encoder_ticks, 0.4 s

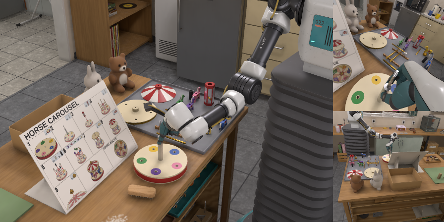R joints 35 0 56 -36 -113 149, 479 -361 926, 17 -30 -94, -87 -50 0, 5, tips 16 33 125, 16 60 125, 7 45 63, -10 43 56, -22 41 50. Torso joints 455. Base. Camera 1430 497 1860, -64 -56 -54, -66 75 0
2448,2053,2683,1640,759,3738,5,16,33,125,16,60,125,7,45,63,-10,43,56,-22,41,50,455,0,0,2048

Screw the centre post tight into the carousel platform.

2421,2050,2727,1620,777,3680,10,16,29,125,15,65,125,7,45,63,-10,43,56,-21,41,51,455,0,0,2048
